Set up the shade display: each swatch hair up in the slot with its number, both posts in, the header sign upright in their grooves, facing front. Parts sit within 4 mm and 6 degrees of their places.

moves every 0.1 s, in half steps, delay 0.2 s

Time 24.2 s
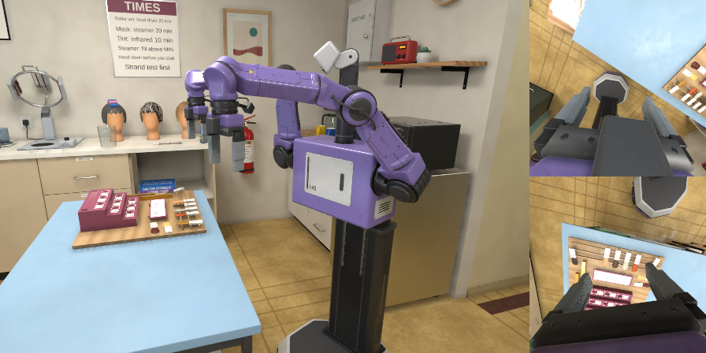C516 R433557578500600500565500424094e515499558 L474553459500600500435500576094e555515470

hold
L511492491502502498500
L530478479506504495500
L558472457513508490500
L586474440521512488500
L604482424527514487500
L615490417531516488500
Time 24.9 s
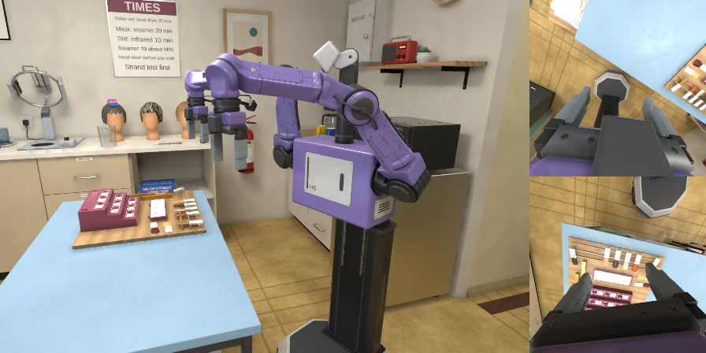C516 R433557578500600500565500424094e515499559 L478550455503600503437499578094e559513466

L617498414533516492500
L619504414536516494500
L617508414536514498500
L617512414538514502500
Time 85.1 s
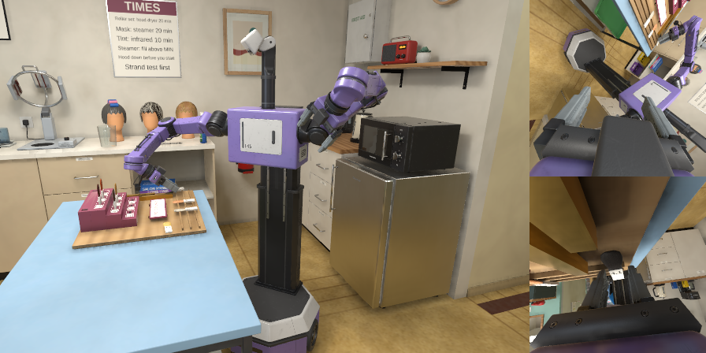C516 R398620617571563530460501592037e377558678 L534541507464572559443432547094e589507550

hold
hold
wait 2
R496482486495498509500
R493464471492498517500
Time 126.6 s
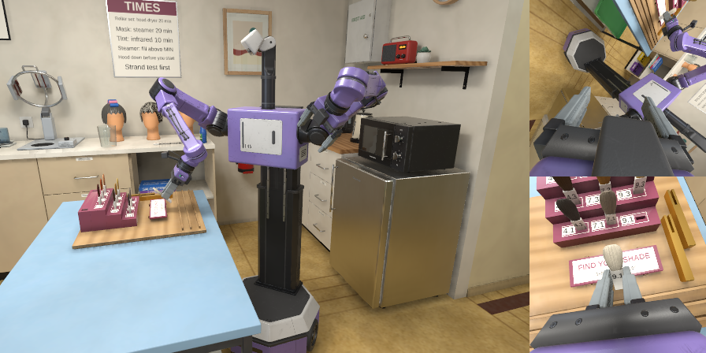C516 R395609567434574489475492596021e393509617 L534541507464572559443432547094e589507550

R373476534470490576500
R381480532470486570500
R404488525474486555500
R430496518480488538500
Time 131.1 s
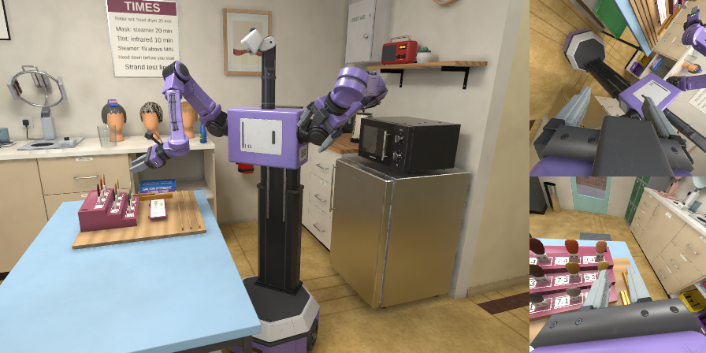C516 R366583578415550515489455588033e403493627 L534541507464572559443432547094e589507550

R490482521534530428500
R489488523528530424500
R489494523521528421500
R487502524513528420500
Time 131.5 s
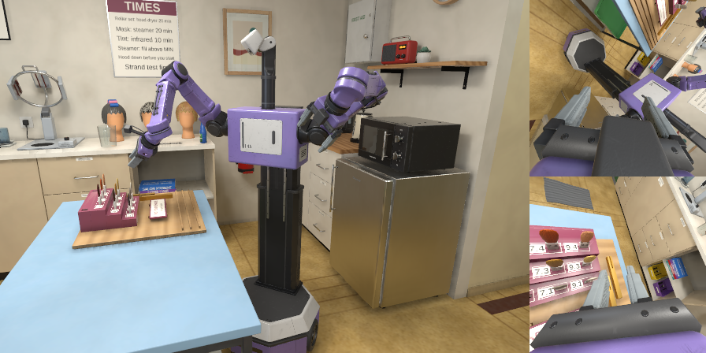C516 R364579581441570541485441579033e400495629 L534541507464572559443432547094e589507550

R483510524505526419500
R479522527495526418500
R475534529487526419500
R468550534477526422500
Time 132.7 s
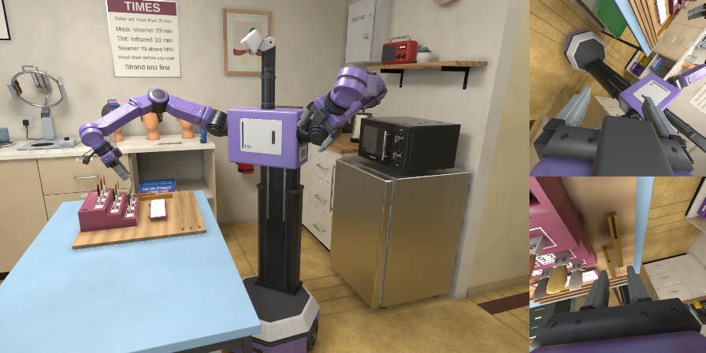C516 R351604595548585521468495595033e375528643 L533541507464572559443433547094e589507550

R496530502
hold
hold
hold
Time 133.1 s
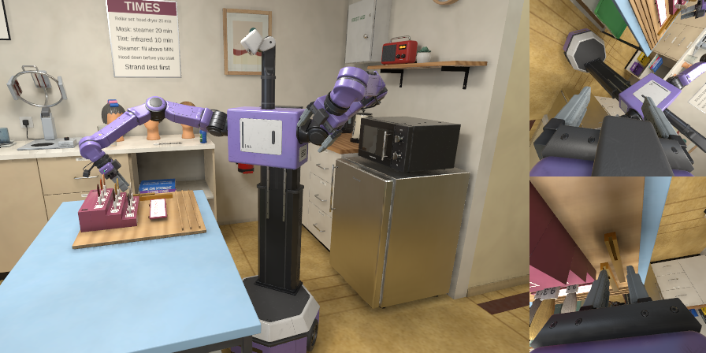C516 R349613597551585516470500595033e374532643 L534541507464572559443432547094e589507550

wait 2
R500510500
R498522500
R498536500
R498544500
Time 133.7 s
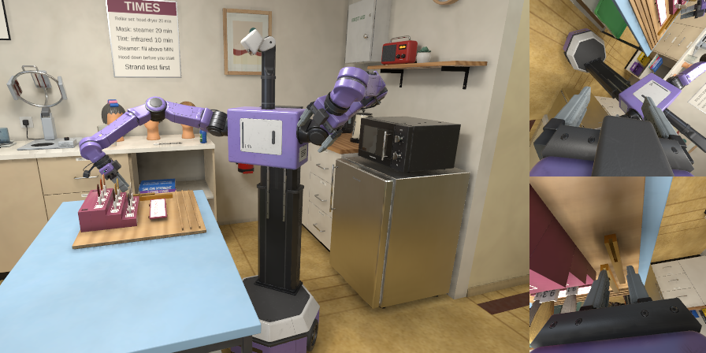C516 R349614597551585516470500595033e374532643 L534541507464572559443432547094e589507550

R498542500
R500536500
R500524500
hold
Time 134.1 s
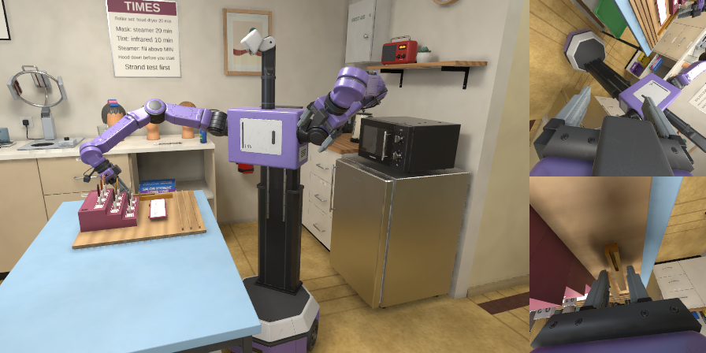C516 R349620597551585516470500595033e373535641 L534541507464572559443432547094e589507550

hold
hold
hold
R500500500500500500467
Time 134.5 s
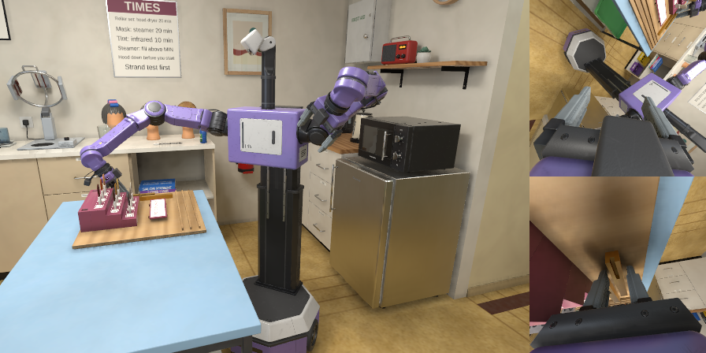C516 R349622597551585516470500595033e373536641 L534541507464572559443432547094e589507550

hold
R500500500
hold
hold
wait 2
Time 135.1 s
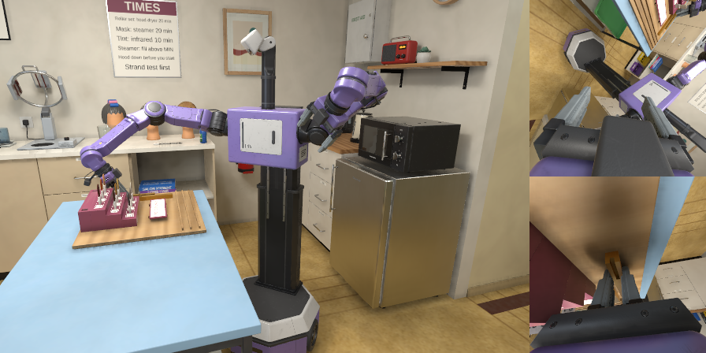C516 R349622597551585516470500595018e373536641 L534541507464572559443432547094e589507550

hold
R496468498498496500500
R489436495496492502500e507466509
R474402485487474510500e511448507
R459384474478456517500
R446382464470438523500
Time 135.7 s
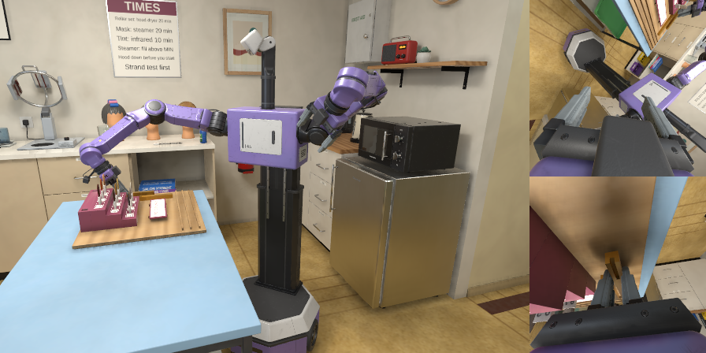C516 R347616596549586516467501594018e374533642 L533541507464572559443433547094e589507550

R438386453467430526500
R435394443467428528500
R434398433465428528500
R436400419463430532500
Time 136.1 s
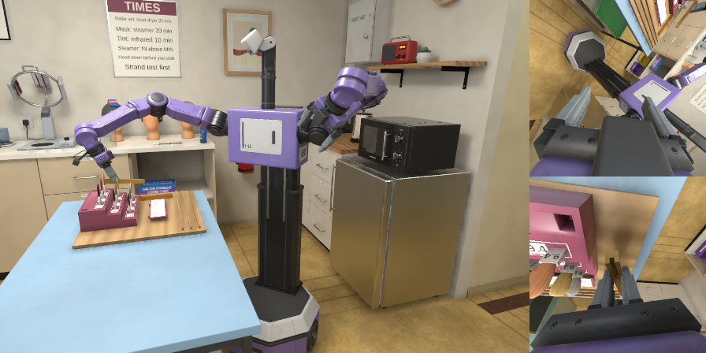C516 R339599590532593515437509577018e376525641 L534541507464572559443432547094e589507550

R439400404460432535500
R447402387456440539500
R457406370452448542500
R474414356444454541500
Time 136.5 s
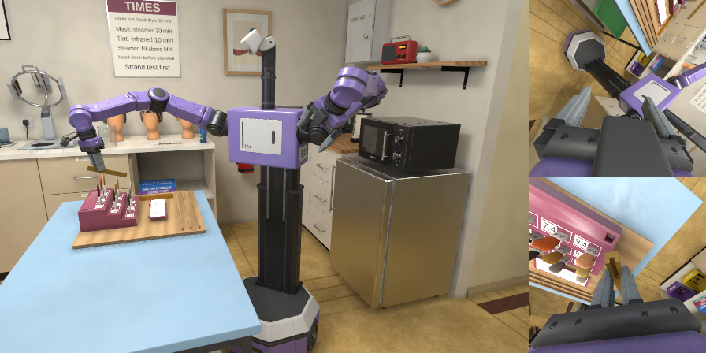C516 R330584577513599504413509548018e379520637 L534541507464572559443432547094e589507550

R491424346440458537500
R511438346433456530500
R525452350430454520500
R539468363429452510500
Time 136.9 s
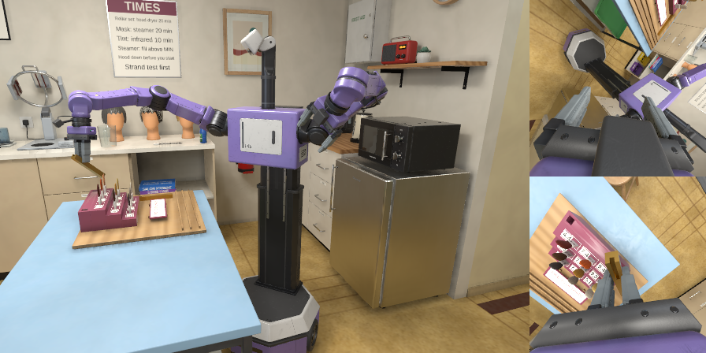C516 R327572555495597476403501524018e379519636 L534541507464572559443432547094e589507550

R548480376430448504500
R554490387429448498500
R559500399429448494500
R562510408428452490500
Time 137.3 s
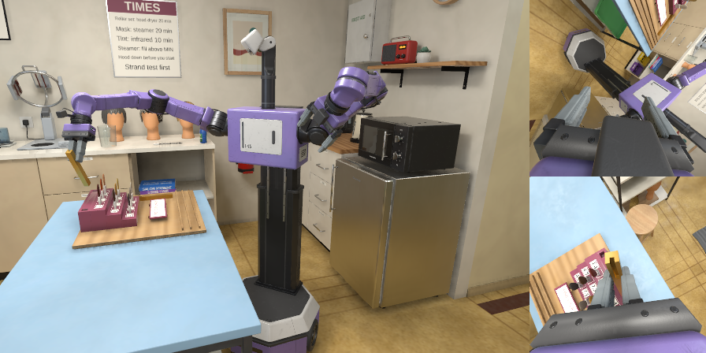C516 R333569535502583444400501497018e377525637 L534541507464572559443432547094e589507550

R560522421432458490500
R546534441449470492500
R532540460467482494500
R518534480
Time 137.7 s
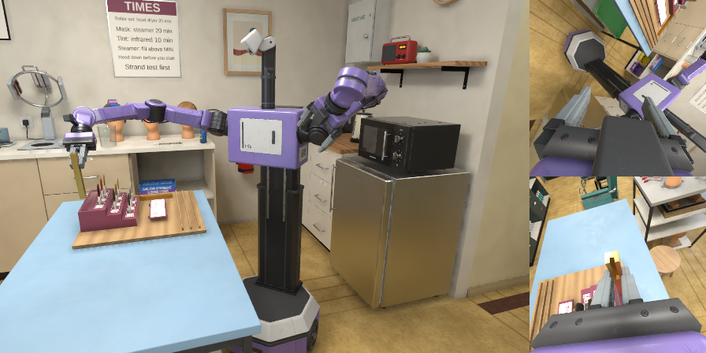C516 R343571522522559422404500473018e374536637 L534541507464572559443432547094e589507550

hold
hold
hold
hold
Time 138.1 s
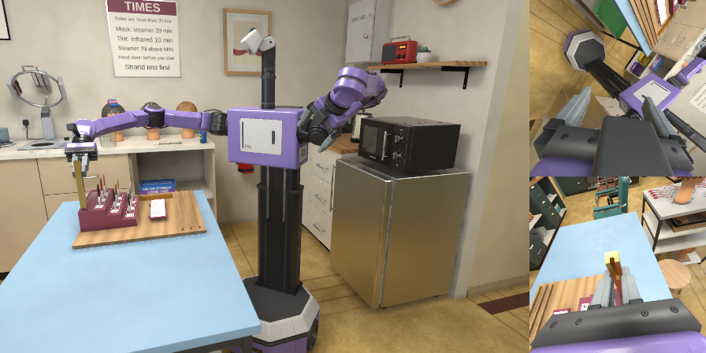C516 R345575519526553419405500470018e373540636 L534541507464572559443432547094e589507550

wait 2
R500502500
R500504500500502500500
R500510500
R502514500
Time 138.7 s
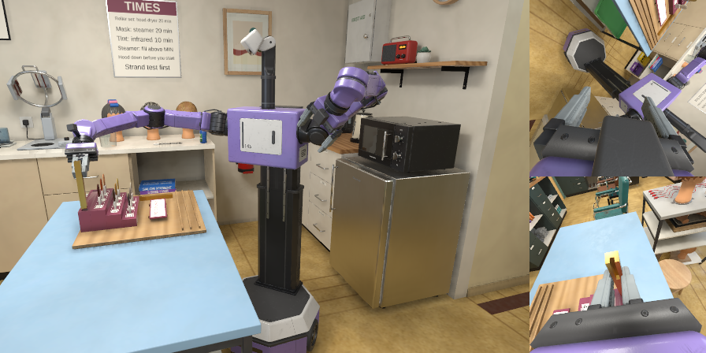C516 R345576519526553419405500470018e373540636 L534541507464572559443432547094e589507550

R500516500
R502516500
R500512500
hold
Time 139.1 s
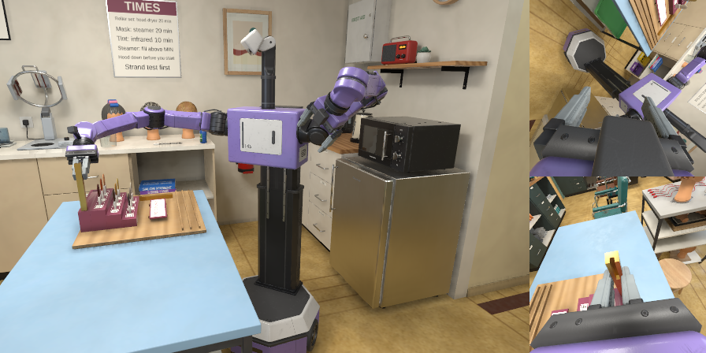C516 R345578519525553419404500471018e373541636 L534541507464572559443432547094e589507550

hold
hold
hold
R502510500
R502520500
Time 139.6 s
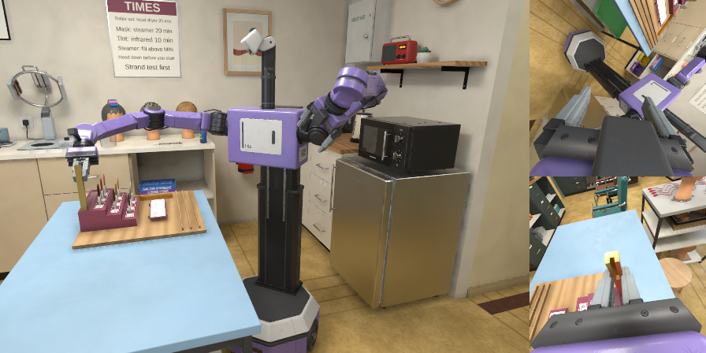C516 R345579519525553419404500471018e373541636 L534541507464572559443432547094e589507550

R502530500
R500532500
R500528500
R500524500
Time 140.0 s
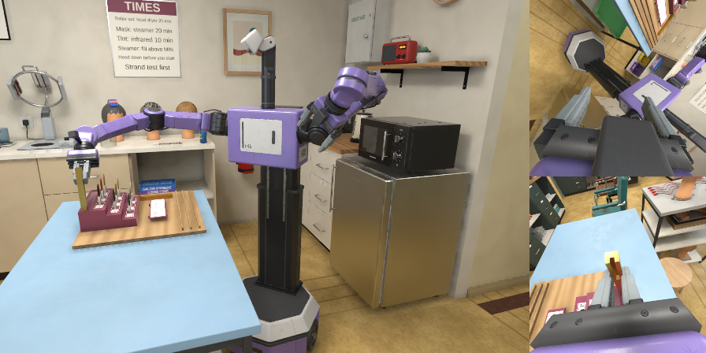C516 R345583519525553419404500471018e373543636 L533541507464572559443433547094e589507550

hold
hold
hold
hold
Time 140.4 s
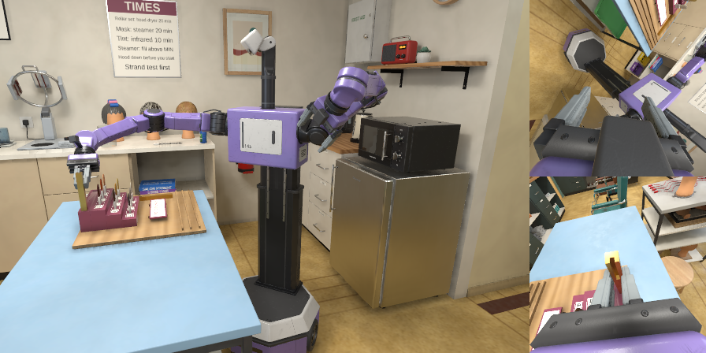C516 R345585519525553419404500471018e373544636 L534541507464572559443432547094e589507550

hold
R502502500500500500511
hold
hold
R500500500
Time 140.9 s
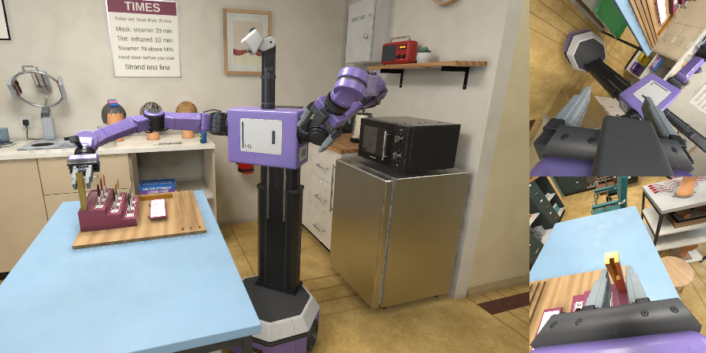C516 R345586519525553419404500471029e373544636 L534541507464572559443432547094e589507550

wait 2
R494484517
R492464533500498500500
R495430547496488498500
R508400549494480499500e498466532
R528388549498482502500e499460544
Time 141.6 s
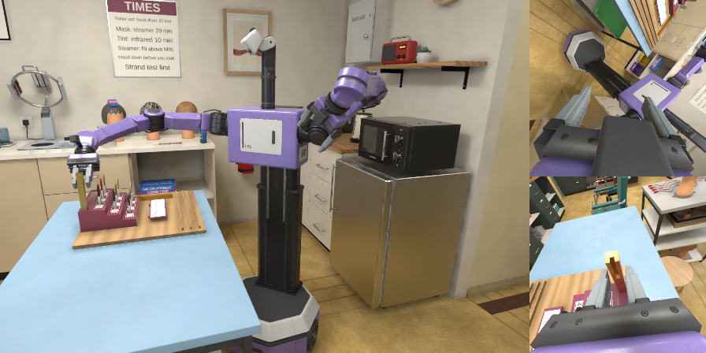C516 R344583522525553419404500470029e372543639 L534542506464572559443432547094e589507550

R546388547505490506500
R558400534504504504500
R559412522502516500500
R544440511500516496500
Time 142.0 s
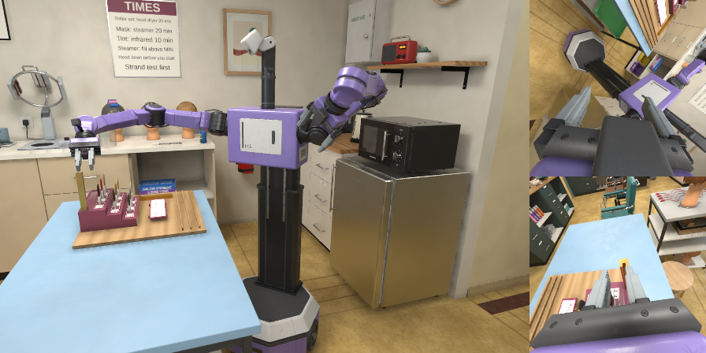C516 R348568529531553421407499463029e372537647 L533541507464572559443432547094e589507550

hold
R510486501
hold
hold
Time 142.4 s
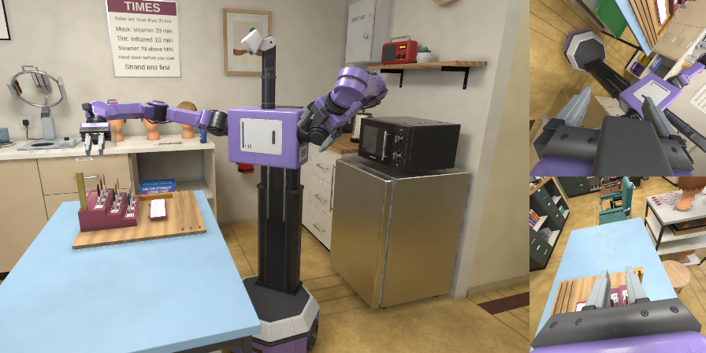C516 R354558531525553419405500470029e373535653 L534541507464572559443432547094e589507550

hold
hold
hold
B500500505
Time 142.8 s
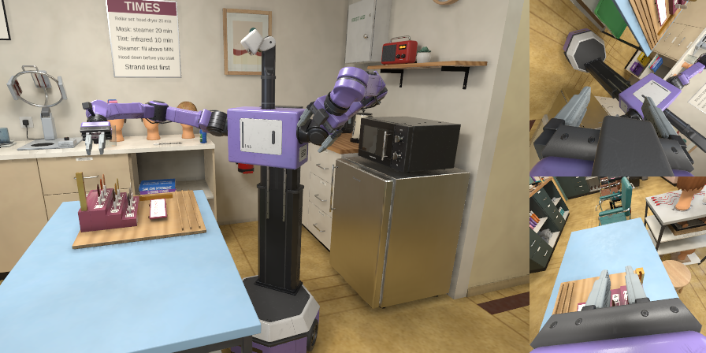C516 R354558531525553419405500470029e373535653 L534541507464572559443432547094e589507550

B500500519
R502500500 L502500500 B500500538
R506498497 B500500551
R508498495 B500500552
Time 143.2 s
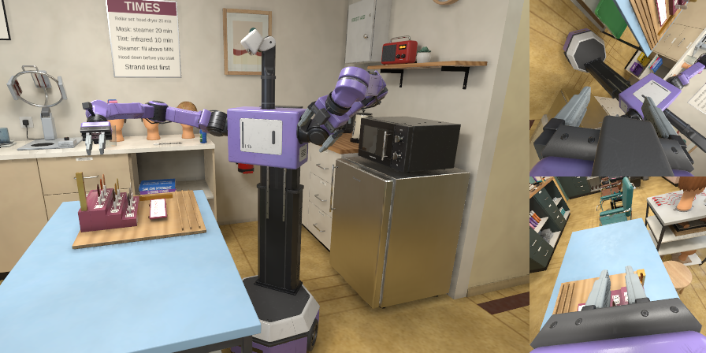C516 R357558527528553420405500467029e372535647 L537541508462572558442433545094e593507554

L506500499 B500500540
B500500520
R492502505 L494498503
hold
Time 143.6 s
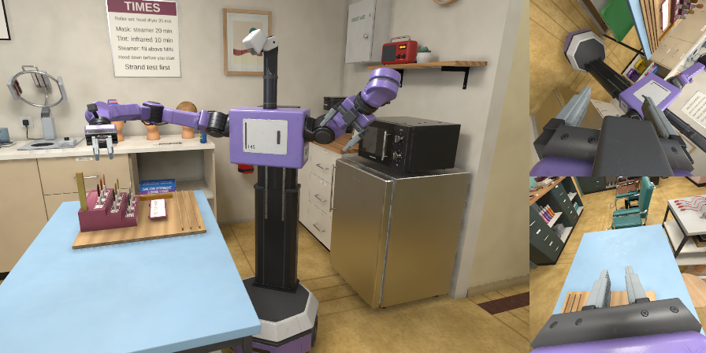C516 R375558508538553424410500456029e373535631 L555542512454572553437432537094e603507564

R494500505 L494500501
hold
hold
hold
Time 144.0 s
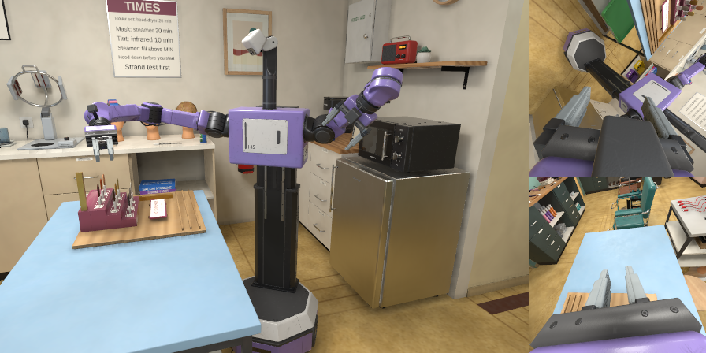C516 R373558508538553424410500456029e372535632 L554541513455572553436433538094e602507564

hold
hold
R500506522509502489505
R503512544520504480500
